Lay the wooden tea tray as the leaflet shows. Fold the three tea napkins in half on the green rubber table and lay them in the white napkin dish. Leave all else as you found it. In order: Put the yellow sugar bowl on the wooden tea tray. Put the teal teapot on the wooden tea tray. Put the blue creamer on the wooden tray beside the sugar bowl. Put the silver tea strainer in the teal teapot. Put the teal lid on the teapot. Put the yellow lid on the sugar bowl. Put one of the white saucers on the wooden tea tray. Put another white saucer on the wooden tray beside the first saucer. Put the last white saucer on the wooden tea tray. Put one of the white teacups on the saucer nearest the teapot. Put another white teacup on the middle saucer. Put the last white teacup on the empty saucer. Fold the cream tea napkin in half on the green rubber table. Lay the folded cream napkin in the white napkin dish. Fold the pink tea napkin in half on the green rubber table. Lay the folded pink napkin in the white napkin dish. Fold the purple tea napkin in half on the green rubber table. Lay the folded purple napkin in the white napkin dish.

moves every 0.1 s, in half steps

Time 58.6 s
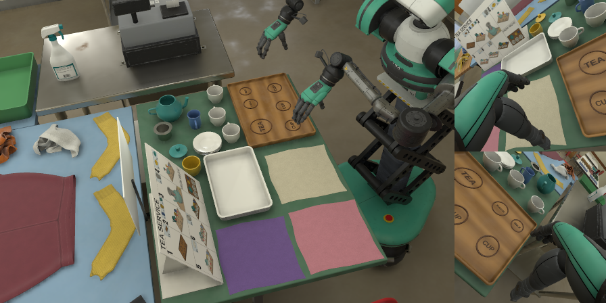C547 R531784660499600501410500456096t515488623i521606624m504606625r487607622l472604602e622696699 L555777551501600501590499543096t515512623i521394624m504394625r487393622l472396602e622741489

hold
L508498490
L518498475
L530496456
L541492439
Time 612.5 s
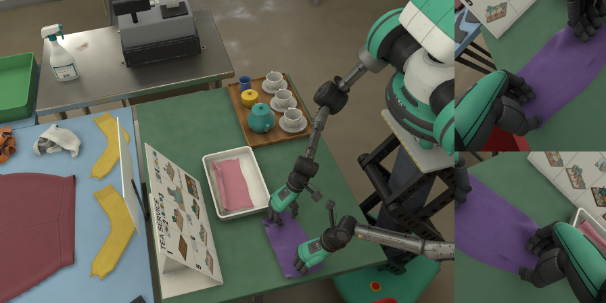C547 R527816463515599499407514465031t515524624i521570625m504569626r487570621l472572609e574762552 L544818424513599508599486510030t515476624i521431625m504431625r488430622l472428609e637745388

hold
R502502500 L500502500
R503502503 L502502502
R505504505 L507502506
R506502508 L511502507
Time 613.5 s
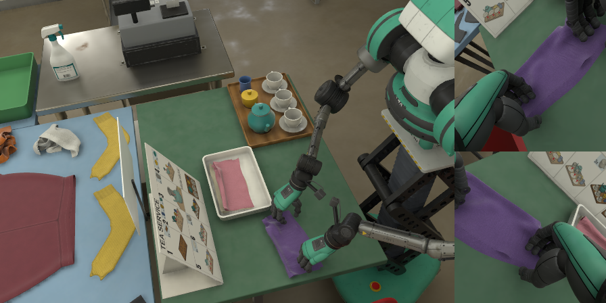C547 R530816465515599499407514465031t515524624i521570625m504569625r487570621l472572609e575763555 L547818426513599508599487510030t515476624i521431625m504431625r488430622l472428609e639745387

R508502508m501500499 L510500509
R508500508 L510500509
R507500506 L509500506m500499500
Rm500501500
R500500500m499500501
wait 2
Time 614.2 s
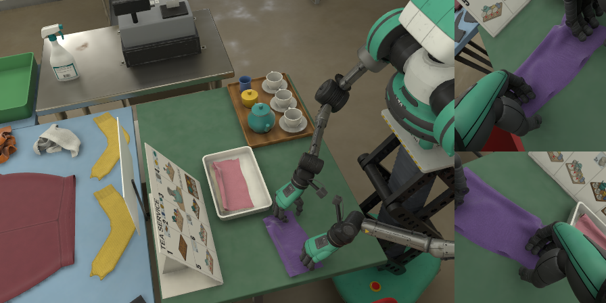C547 R531816467515599499407514465030t515524624i521570625m504569625r487570621l472572609e576764557 L549818428513599508599486510030t515476624i521431625m504430625r488430622l472428609e641745387

Lm500500501
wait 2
R500496500 L500496500
R500488500 L500490500
R498482500m500501500 L498484500
R497482495 L497482497m500500499
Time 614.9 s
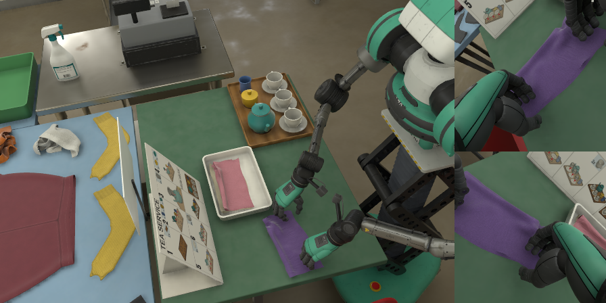C547 R531814467515599499407514465031t515524624i521570625m504569625r487570621l472572609e575764557 L549815427513599508599487510030t515476624i521431625m504430626r488430622l472428609e641744387

R494484490 L493484494
R492486488 L492486492
R491488488 L490488491
R491488488 L492488492
R494490492m500499500 L493490494
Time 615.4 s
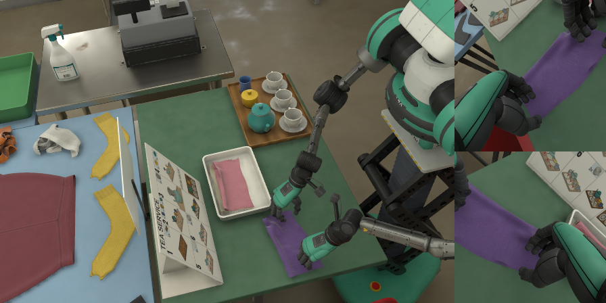C547 R529810464516599499407514465031t515524624i521570625m504570625r487570621l472572609e574762554 L547812425513599508599486509030t515476624i521431625m504430625r488430622l472428609e640743386

R497494495 L495494495
hold
hold
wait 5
R500504500 L502504502
R502508500 L502508502
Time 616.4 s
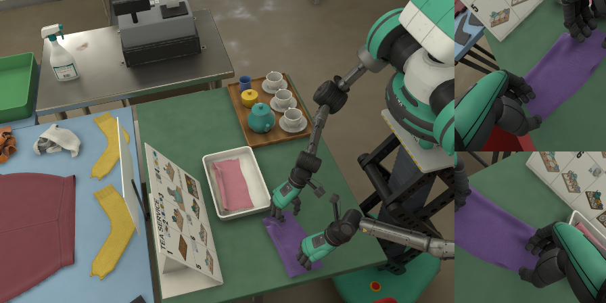C547 R529811463515599499407514465030t515524624i521570625m504569625r487570621l472572609e574762553 L546812425513599508599486509030t515476624i521431625m504430625r488430622l472428609e639743386

R504512501 L502512500
R504516501 L504516501
R504518501 L503518503498500498500
R504518501 L503518503
R504516501 L502514502
